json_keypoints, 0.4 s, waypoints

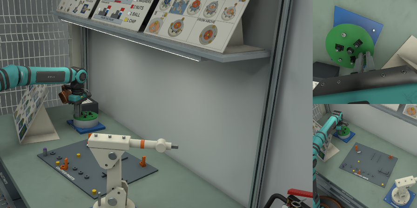R 808 -8 78, 0 0 -100, -98 -22 0, 9. Base. Camera -454 -1405 797, 78 54 -33, 58 -81 4
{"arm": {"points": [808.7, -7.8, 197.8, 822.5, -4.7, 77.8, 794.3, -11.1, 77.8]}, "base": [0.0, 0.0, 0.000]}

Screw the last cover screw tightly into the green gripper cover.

{"arm": {"points": [808.5, -8.0, 198.4, 815.1, -15.4, 78.4, 801.5, -0.7, 78.4]}, "base": [0.1, 0.1, 0.000]}
